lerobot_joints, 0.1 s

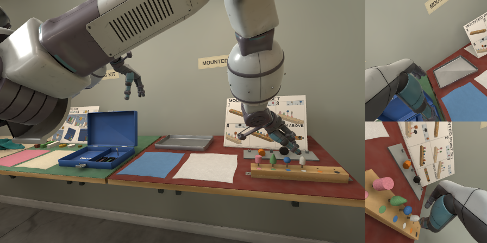R joints -4 120 -20 101 18 -38 78, 609 -808 114, -1 -68 -73, 99 -9 8, 17, tips 21 32 153, 23 84 155, 9 54 93. L joints 103 17 -59 108 48 -112 70, 688 -79 353, 0 0 -100, -100 0 0, 119, tips 22 14 152, 30 -130 154, 6 -130 154. Torso joints 476. Base. Camera -203 -653 412, 92 33 -21, 32 -94 -9
{"right_j1.pos": -4.0, "right_j2.pos": 120.3, "right_j3.pos": -20.0, "right_j4.pos": 101.4, "right_j5.pos": 17.6, "right_j6.pos": -37.8, "right_j7.pos": 78.4, "right_grip.pos": 14, "right_thumb_x.pos": 21.5, "right_thumb_y.pos": 31.9, "right_thumb_z.pos": 153.1, "right_index_x.pos": 22.6, "right_index_y.pos": 84.4, "right_index_z.pos": 154.7, "right_middle_x.pos": 8.7, "right_middle_y.pos": 54.1, "right_middle_z.pos": 92.7, "left_j1.pos": 103.1, "left_j2.pos": 17.1, "left_j3.pos": -58.5, "left_j4.pos": 108.1, "left_j5.pos": 48.5, "left_j6.pos": -112.3, "left_j7.pos": 69.6, "left_grip.pos": 100, "left_thumb_x.pos": 21.5, "left_thumb_y.pos": 13.5, "left_thumb_z.pos": 151.9, "left_index_x.pos": 29.9, "left_index_y.pos": -129.7, "left_index_z.pos": 153.6, "left_middle_x.pos": 5.8, "left_middle_y.pos": -130.2, "left_middle_z.pos": 154.5, "t1.pos": 475.8, "forward.pos": 0.0, "left.pos": 0.0, "turn_left.pos": 0.0}

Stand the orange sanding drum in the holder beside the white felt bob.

{"right_j1.pos": -1.7, "right_j2.pos": 116.8, "right_j3.pos": -16.4, "right_j4.pos": 101.4, "right_j5.pos": 23.6, "right_j6.pos": -40.8, "right_j7.pos": 84.7, "right_grip.pos": 14, "right_thumb_x.pos": 21.4, "right_thumb_y.pos": 31.7, "right_thumb_z.pos": 152.8, "right_index_x.pos": 22.5, "right_index_y.pos": 84.1, "right_index_z.pos": 154.6, "right_middle_x.pos": 8.7, "right_middle_y.pos": 54.1, "right_middle_z.pos": 93.0, "left_j1.pos": 103.4, "left_j2.pos": 17.0, "left_j3.pos": -58.5, "left_j4.pos": 108.0, "left_j5.pos": 48.5, "left_j6.pos": -112.4, "left_j7.pos": 69.6, "left_grip.pos": 100, "left_thumb_x.pos": 21.5, "left_thumb_y.pos": 13.5, "left_thumb_z.pos": 151.9, "left_index_x.pos": 29.9, "left_index_y.pos": -129.7, "left_index_z.pos": 153.6, "left_middle_x.pos": 5.8, "left_middle_y.pos": -130.2, "left_middle_z.pos": 154.5, "t1.pos": 474.1, "forward.pos": -0.1, "left.pos": 0.1, "turn_left.pos": 0.0}
